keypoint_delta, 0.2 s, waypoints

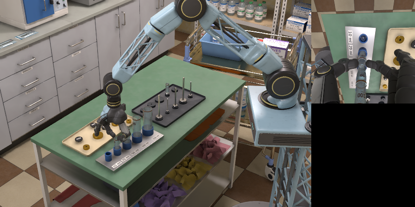R -184 1192 1600, 0 100 0, -76 0 65, 17, tips 0 -24 159, 30 96 175, 0 17 161, -30 96 175. Camera 1300, 0 53 85, 100 0 0

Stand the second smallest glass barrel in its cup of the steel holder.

R500505500488500510511500490t500510494i500500500m500485491r500500500
